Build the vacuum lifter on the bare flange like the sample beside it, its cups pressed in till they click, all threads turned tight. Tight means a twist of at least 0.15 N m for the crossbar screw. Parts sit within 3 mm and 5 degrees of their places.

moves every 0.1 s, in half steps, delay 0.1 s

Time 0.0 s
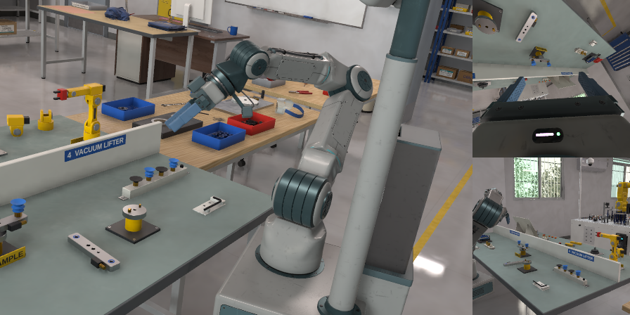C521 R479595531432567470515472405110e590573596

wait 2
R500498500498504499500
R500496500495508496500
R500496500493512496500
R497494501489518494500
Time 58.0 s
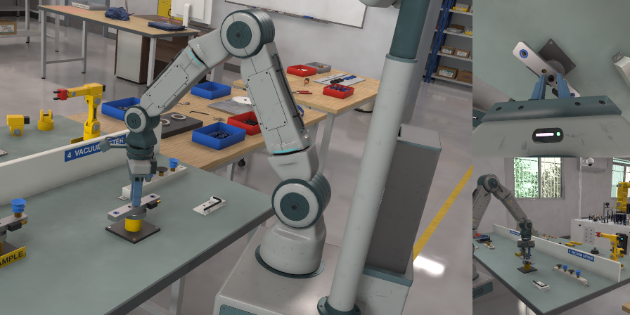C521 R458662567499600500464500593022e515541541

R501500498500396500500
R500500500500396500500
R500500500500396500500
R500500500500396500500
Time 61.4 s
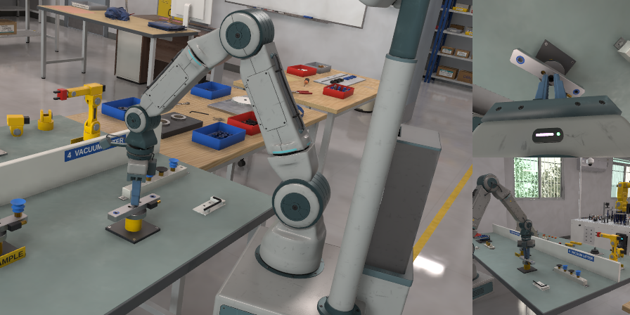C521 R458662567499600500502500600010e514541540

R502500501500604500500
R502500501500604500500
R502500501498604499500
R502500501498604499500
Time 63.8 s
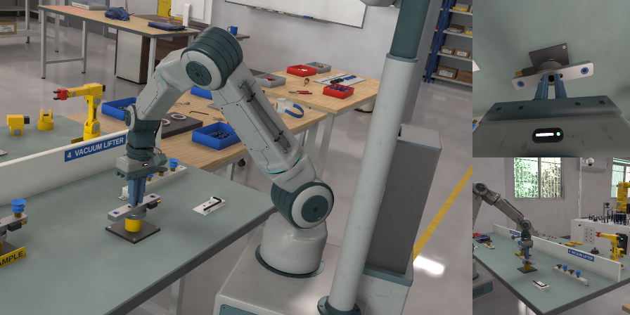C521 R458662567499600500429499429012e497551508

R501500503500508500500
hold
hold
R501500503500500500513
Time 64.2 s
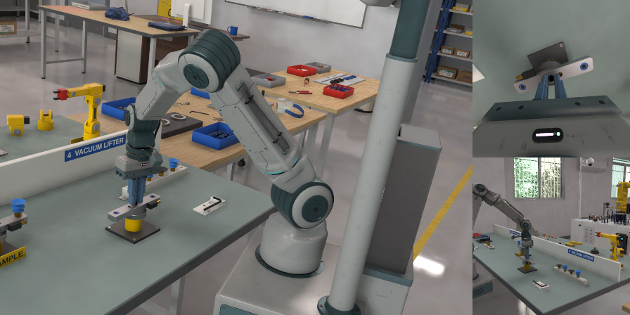C521 R458662567500600500425499434011e496552507

Re495508490
hold
hold
hold
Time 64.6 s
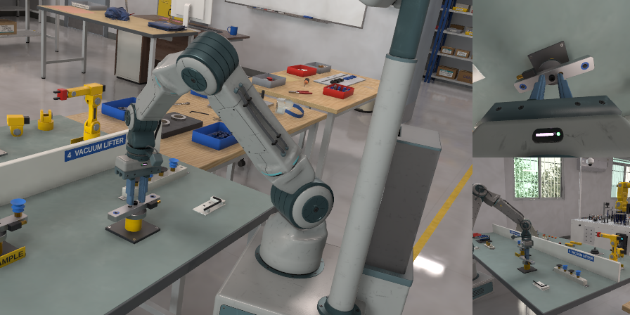C521 R458662567500600500424499435024e496553506

R500500500
hold
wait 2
R500480506502492501521
R501462515504480501500
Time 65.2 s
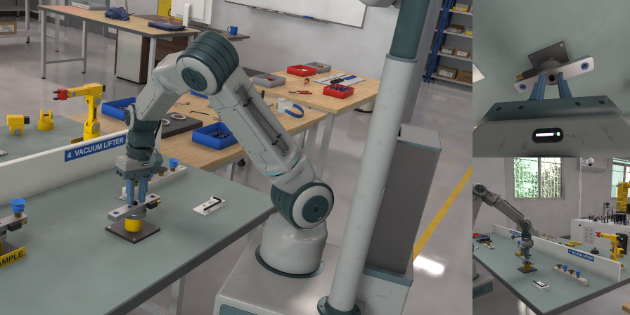C521 R458662567500600500424499434024e496553506

R503464530505458504500
R501480547509434505500
R501486561513414504500
R503486568515404505500
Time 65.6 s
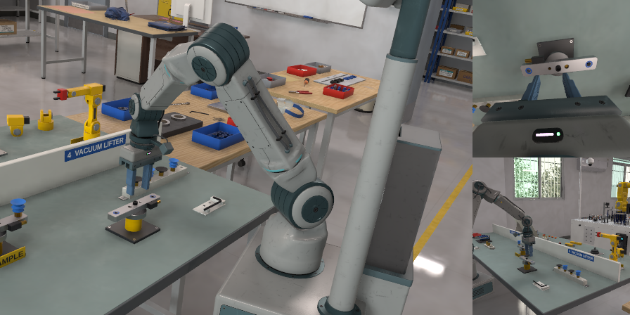C521 R459656574496600504448501414045e501548510

R504488571518400504500
R503492575521398501500
R503496575524398497500
R503498573527400496500
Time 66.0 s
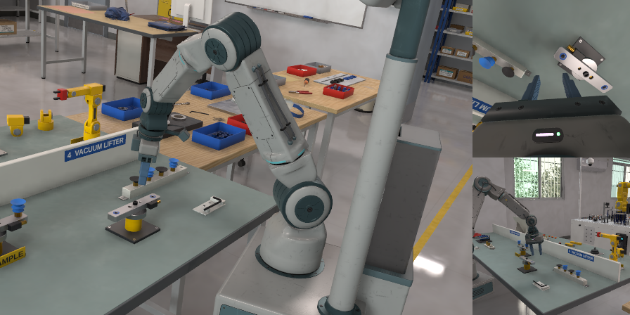C521 R459653589488599512520514403045e506543524

R503498573527400494500
R503500573530400493500
R503502575531402489500
R503502573533404488500
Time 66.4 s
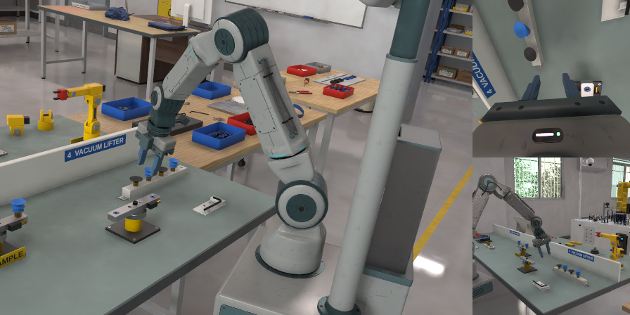C521 R460653604481596519575527440045e511542537

R501504572536404487500
R504506571537406485500
R503508566535414482500
R502508558535424484500
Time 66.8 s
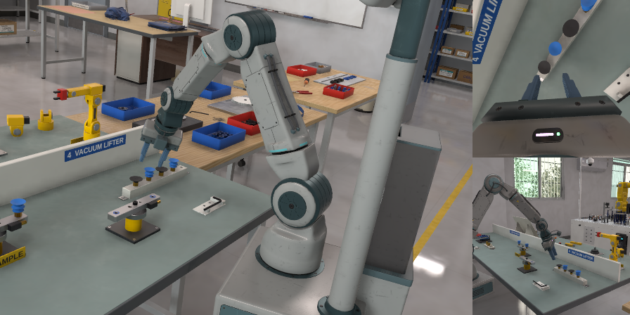C521 R461654621472592528595522522045e516543551

R502508545527442488500
R502504532520458492500
R499504521513472494500
R500504513508484494500
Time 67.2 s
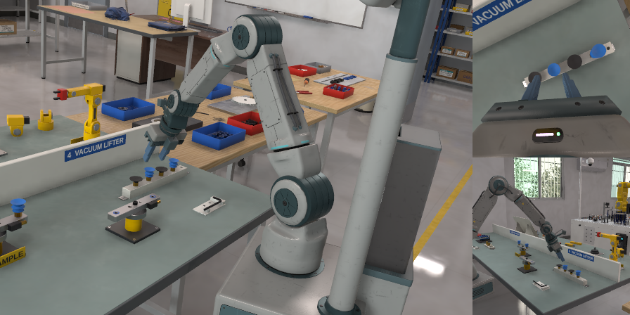C521 R461655632467588533576505565045e521545561

R501502504505492497500
hold
R502498501
hold
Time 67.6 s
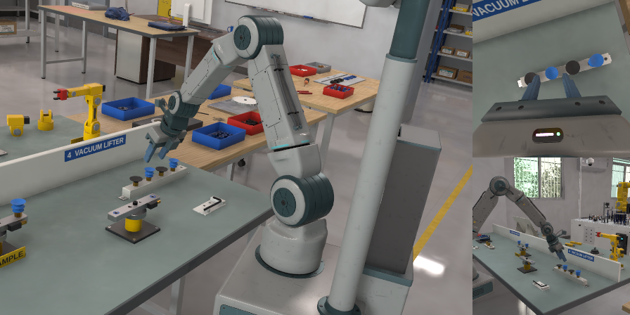C521 R461656634466588534571500571045e522545563

hold
R500500500
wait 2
R497520503
R494540506
R492550510
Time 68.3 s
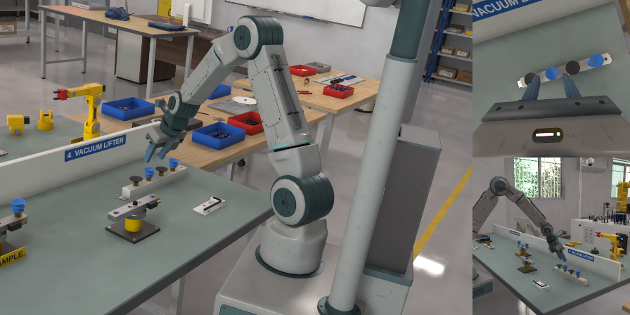C521 R461657634466588534571500571045e521546564

R491546510499500502500
R491542510
R487536513
R488528511
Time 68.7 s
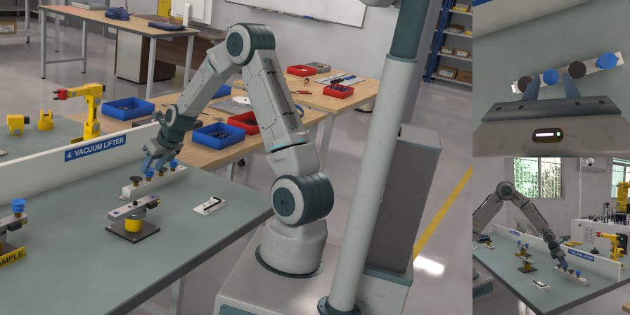C521 R459668636465588534571501571045e518552571

R494518506
R497508503
hold
R500500500
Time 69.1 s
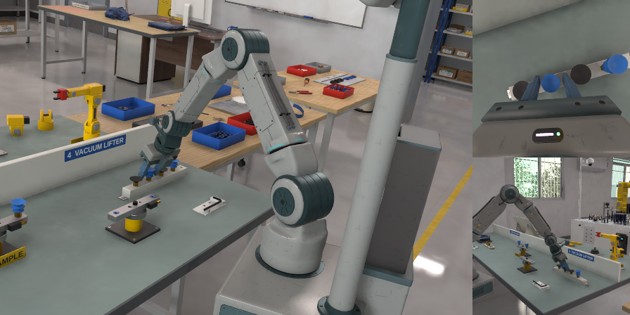C521 R457672638465587534571501571045e516555574

R503500499500500500460
R501500498500500500460
R500500500500500500460
R499500502500500500490
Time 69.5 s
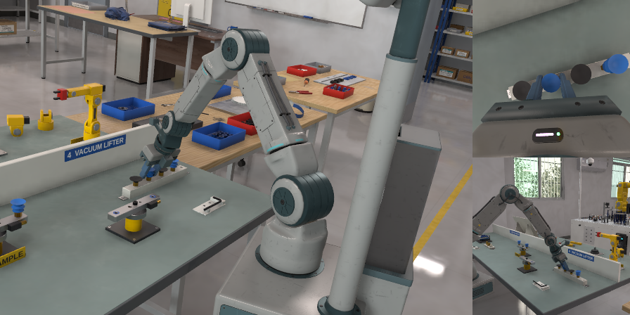C521 R457672638465587534571501571032e516555574

R500500500500500500490
R500500500500500500490
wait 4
R500476494
R498454480
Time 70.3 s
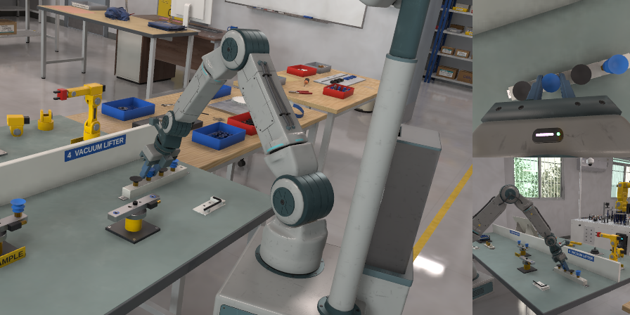C521 R457672638465588534571501571031e516555574

R494456443
R489472412
R488480397
R487480393
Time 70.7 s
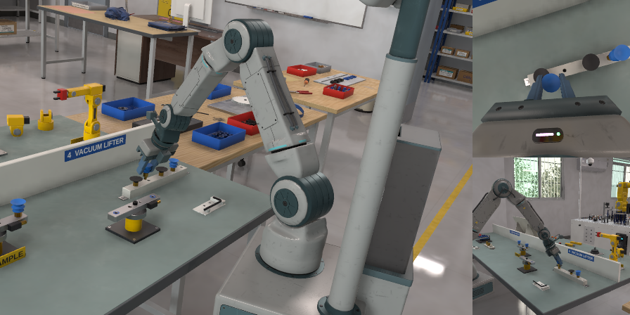C521 R455664624465587534571501571031e516548563

R487480393
R487480393
R487480393
R487480394
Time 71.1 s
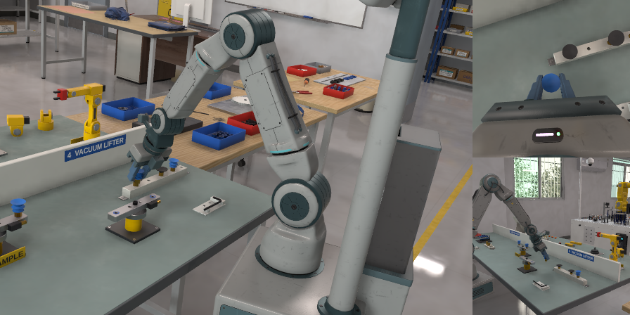C521 R453659600465587534571501571031e515541544

R487480393
R487482393e511490409
R485480392e518492415
R485482392e523494419
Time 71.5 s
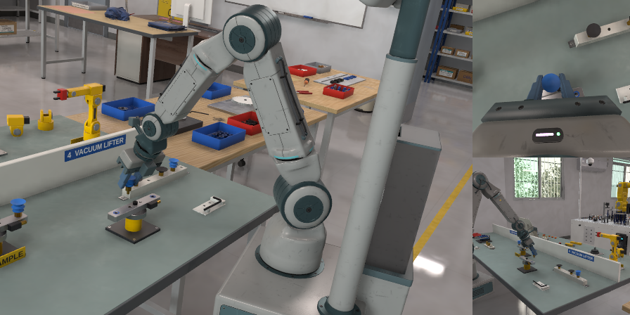C521 R450655577465588534571501570031e516538523

R488484397
R490486410
R492500441
R494516473
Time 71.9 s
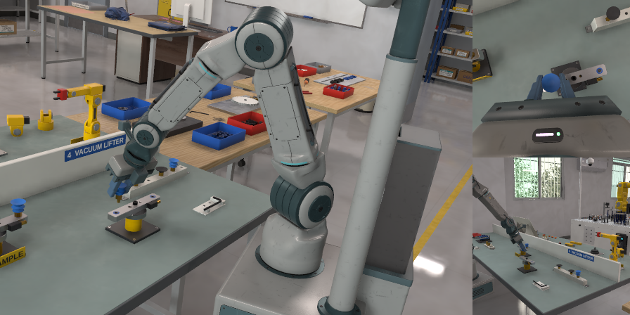C521 R448652558466588534571501570031e521537507

R496514492
hold
R503500499
hold
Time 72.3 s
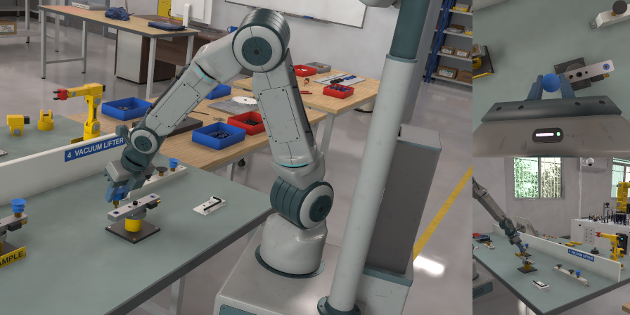C521 R447654554466588534571501571031e520538504

hold
hold
R502510501
R503518499503500499500
R503518499
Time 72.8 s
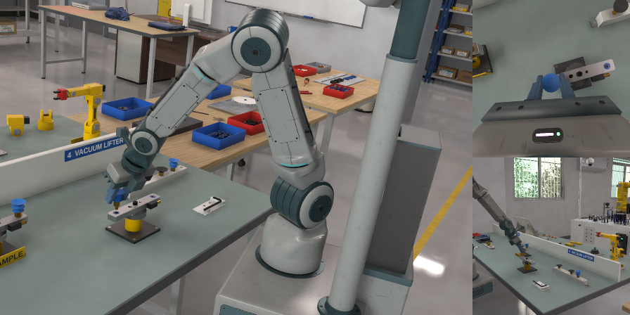C521 R448655554466588534571501571031e519539504

R501516498
R502516501
R500518500
R500518500
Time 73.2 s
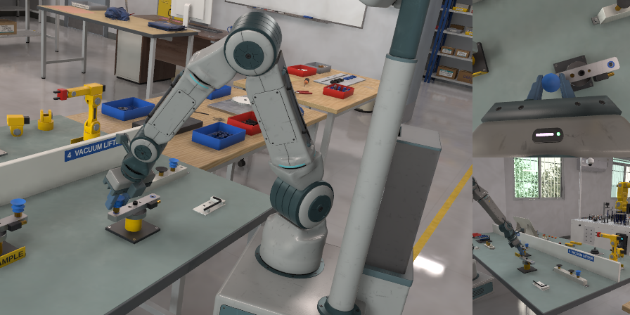C521 R448659554466587534571500571031e516540503

R500518500
R502526501
R502532501
hold
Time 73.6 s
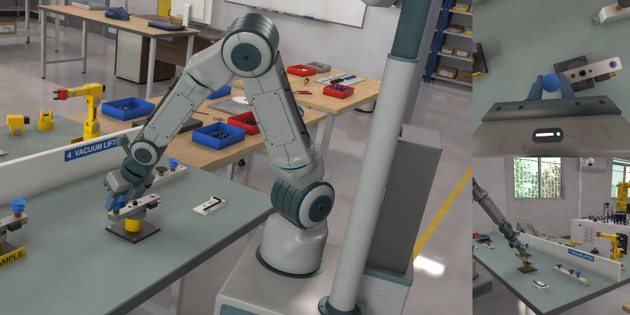C521 R447660554465587535571500570031e514541502

hold
hold
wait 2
R504522499
R504512499
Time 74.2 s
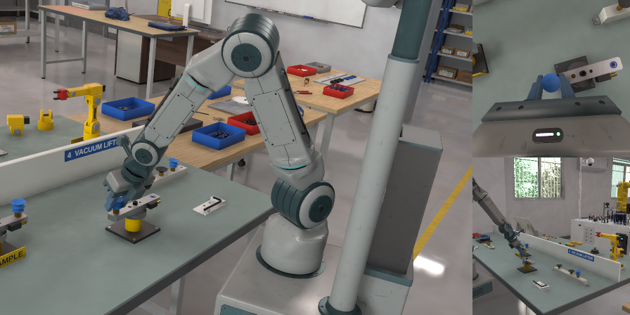C521 R447660554464586535571501570031e514541502

R504504499
R504498499
hold
hold
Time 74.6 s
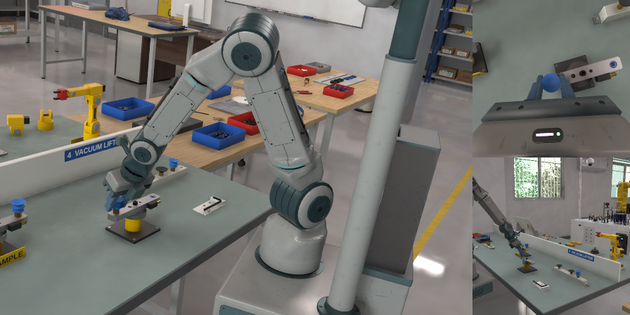C521 R447660554465587534571500570031e515541503

hold
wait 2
R502498501501500498519
hold
hold
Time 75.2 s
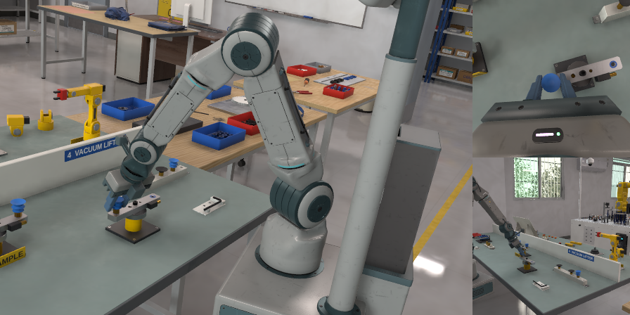C521 R448660554466588534571500570049e515541503

R500502500
hold
hold
hold
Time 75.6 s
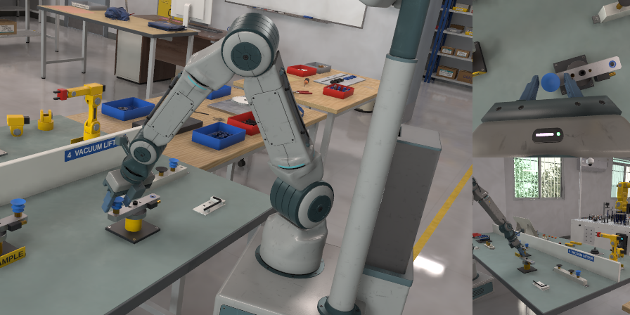C521 R448660554466588535571500570050e515541503

hold
R503468497
R508442503
R519452538500504500500
R526478580500508500500
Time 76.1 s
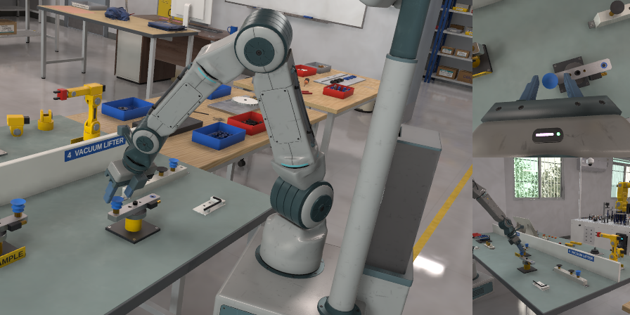C521 R449652555466587535571500570050e520538503

R527496602500510500500
R529504604500508500500
R529506604500508500500
R528508606500510500494
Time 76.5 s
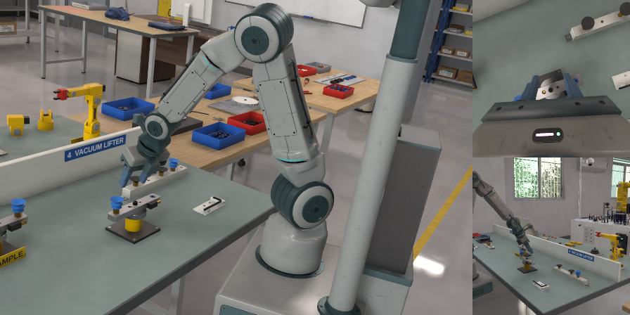C521 R455651577469588537576500566050e521536515

R528506606500510500500
R530506607500508500500
R530508607500508500500
R530508607500510500500
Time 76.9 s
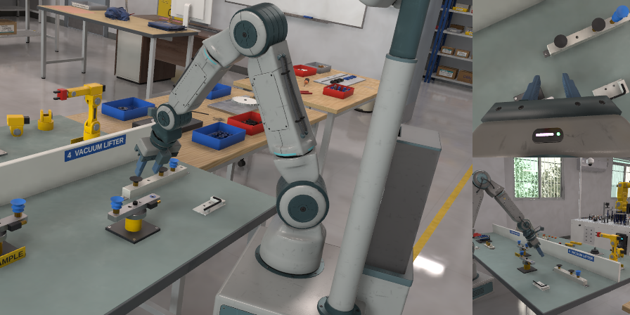C521 R461653600471588538580500560044e519537531

R530506607500510500500
R531506605502510501500
R530506607502508501500
R528506606499508502500
